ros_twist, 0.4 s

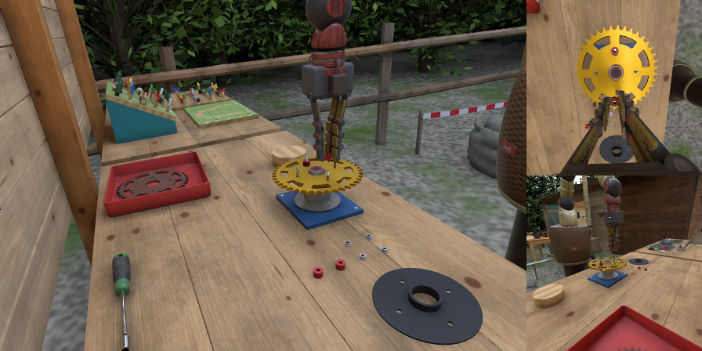R 667 172 164, 1 0 -100, -89 -46 -1, 16. Base. Camera 715 882 435, 12 -90 -41, -99 -10 -8

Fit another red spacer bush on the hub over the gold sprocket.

twist: {linear: {x: -0.046, y: -0.138, z: -0.018}, angular: {x: 0.00, y: 0.00, z: 0.00}}
gripper: {position: 0.012}
cmd_vel: {linear: {x: 0.000, y: 0.000}, angular: {z: 0.000}}
